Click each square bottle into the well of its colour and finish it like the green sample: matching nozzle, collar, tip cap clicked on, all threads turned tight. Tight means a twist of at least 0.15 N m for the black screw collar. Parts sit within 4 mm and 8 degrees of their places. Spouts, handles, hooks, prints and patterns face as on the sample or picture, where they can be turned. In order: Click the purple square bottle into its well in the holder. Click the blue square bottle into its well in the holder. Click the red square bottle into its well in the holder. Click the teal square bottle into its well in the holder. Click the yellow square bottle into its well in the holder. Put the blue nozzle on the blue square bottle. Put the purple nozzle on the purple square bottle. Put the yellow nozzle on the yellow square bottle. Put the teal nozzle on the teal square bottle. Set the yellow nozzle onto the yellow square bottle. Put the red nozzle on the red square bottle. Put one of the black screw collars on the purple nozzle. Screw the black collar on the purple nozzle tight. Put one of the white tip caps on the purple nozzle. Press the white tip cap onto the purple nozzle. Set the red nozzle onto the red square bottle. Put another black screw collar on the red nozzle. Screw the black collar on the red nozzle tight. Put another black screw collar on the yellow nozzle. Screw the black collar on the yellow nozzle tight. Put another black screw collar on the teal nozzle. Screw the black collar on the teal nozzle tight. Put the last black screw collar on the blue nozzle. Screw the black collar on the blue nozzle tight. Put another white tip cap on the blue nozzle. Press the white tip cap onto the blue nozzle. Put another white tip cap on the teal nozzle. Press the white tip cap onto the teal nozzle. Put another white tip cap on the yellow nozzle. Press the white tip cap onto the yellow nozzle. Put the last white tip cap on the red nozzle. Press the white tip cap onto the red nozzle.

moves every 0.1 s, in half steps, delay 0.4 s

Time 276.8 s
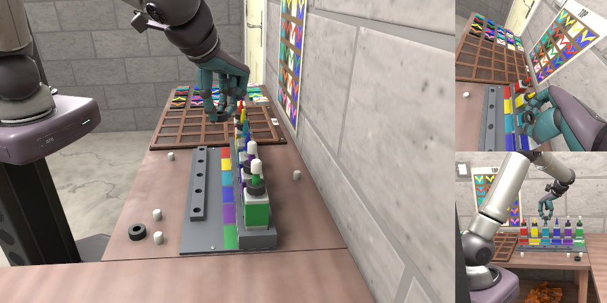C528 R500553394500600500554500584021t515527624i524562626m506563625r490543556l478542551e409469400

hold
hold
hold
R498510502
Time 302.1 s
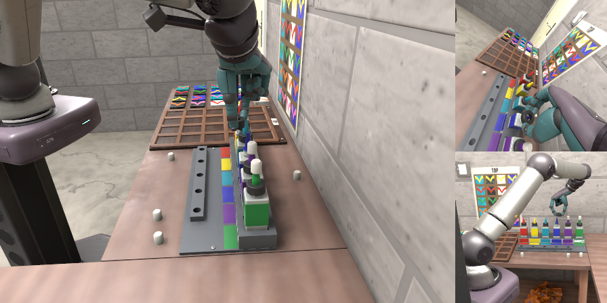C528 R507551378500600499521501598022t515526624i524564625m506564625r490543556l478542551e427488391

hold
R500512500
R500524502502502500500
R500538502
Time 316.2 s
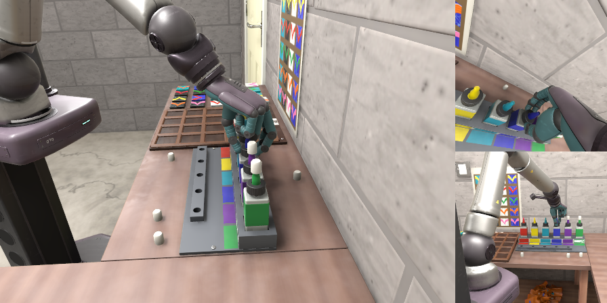C528 R510566381503600493598496479020t512529624i524564625m506565625r490541557l479541551e417466422

R498500500500568500500
R500498500498566500500e556544643
R500496498498548500500
Rt512520493m499489496r499501500
Rt506519494i498493498
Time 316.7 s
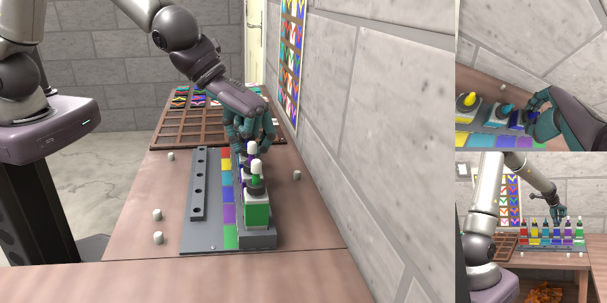C528 R510566381502600493594496466020t512530624i524564625m506565625r490542556l478541551e419467429

hold
hold
R494498494500500500500t503512496i499496498m500492497
Rt501503499i500499499m500498499
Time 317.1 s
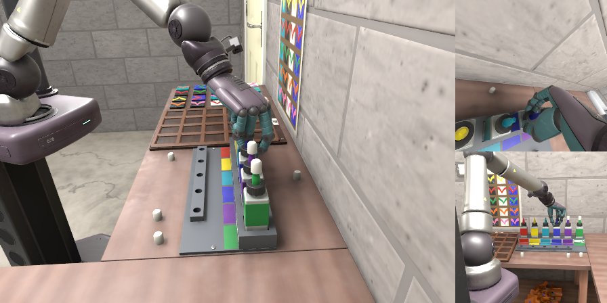C528 R511566381500600493580496440019t518530624i524562624m506567625r490542556l478541551e426472447

R494496494t500498500i500502500m500501500
R496492494t500497500i500503500m500503500
R498478494508494500500t500494500i500505500m500505500r500499501l500500501
R504460498516484501500t499494500i499506500r500498503l500499503
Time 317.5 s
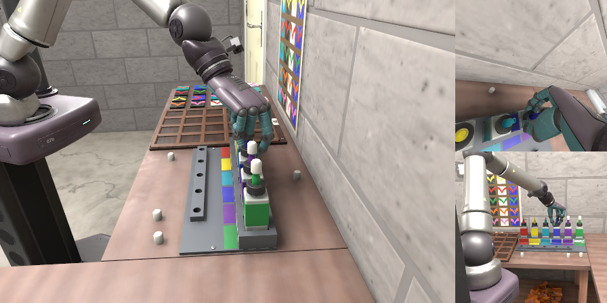C528 R511566381500600493580496440020t517530624i524562624m506567625r490543556l478541551e426472447

R516454505514472501500t498496500i499505501m500501500r501497504
R529462516508464500500r500499506l501498505
R540480526502458500500r500500504l500500504
R543494526502456500500r500499503l500500503
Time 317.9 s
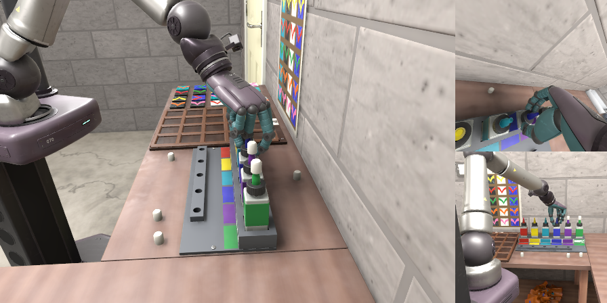C528 R511564381500600495581497441029t517525624i524567624m506571625r490542557l478541551e426472446

R541508524502458500500r500500502l500500502
R535516518502462498500r500500502
R523514513500474498500r500500502l501500501
R508508506500486498500l501500501
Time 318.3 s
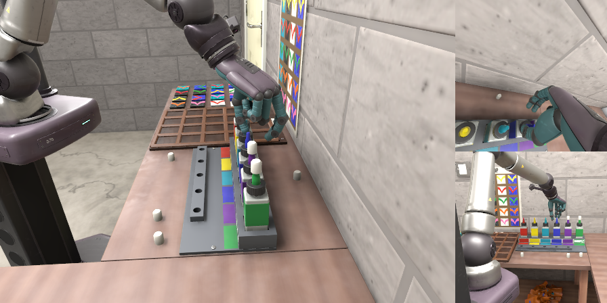C528 R516559384499600499591500459034t516522624i524571625m506571625r490540563l478540557e422469436

Rr500500501
hold
hold
hold
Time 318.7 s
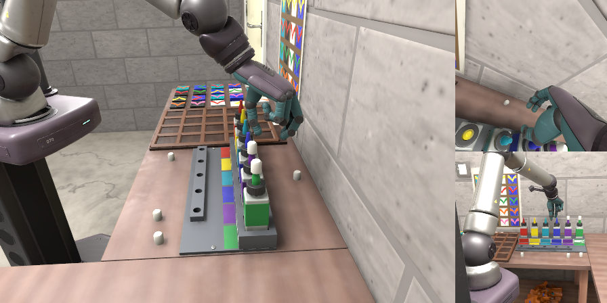C528 R522561387500600499598500479034t515522624i524571625m506571625r490540565l479540558e424470428

hold
hold
R498500498
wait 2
Rt499499501i500502501
Rt500492502i499510502m500492496
Rt500480501i496522501m499476477
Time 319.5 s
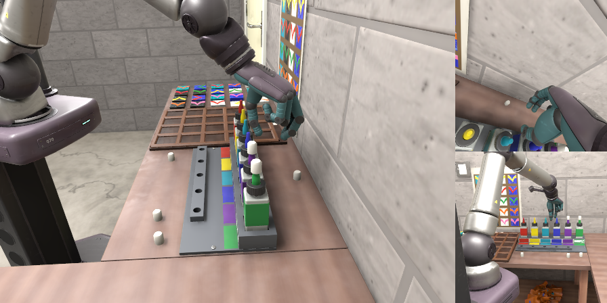C528 R522561387500600500598500480034t515522624i524571625m506571625r490540566l479540559e424471427

Rt500472499i493528498m500475462
Rt500475497i494523496m499485462
Ri498512497m501496474
Ri498504498m501498490
Ri498501500m501499494
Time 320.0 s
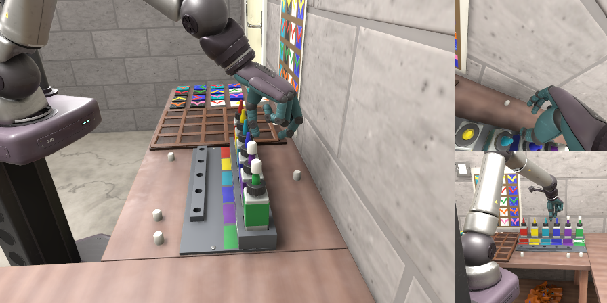C528 R522561387500600500598500480043t515513626i522583627m506559617r490540566l479540559e424471427

Rt500499500
R496498498
hold
hold
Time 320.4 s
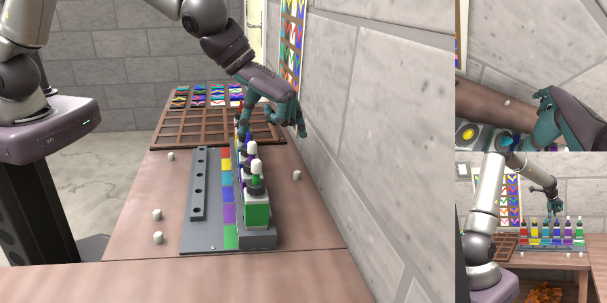C528 R522561387500600500598500480070t515489623i516605624m506543577r490540566l479540559e424471427

R506496504504512500500t500502500i500496501
R514494507506526500500t500511502i500483502
R523504513508536498500t500514501i500484501
R525516513510542495500t500514500i500487500
